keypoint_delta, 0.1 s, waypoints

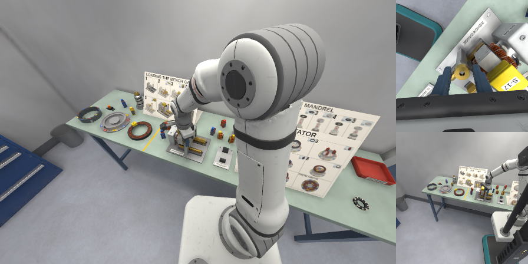R -65 548 409, 0 100 1, -44 -1 90, 38. Base. Head 4 49. Camera 684, 0 76 65, 100 0 0

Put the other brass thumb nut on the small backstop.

R500461500500501501500501501 B500500500 E499500
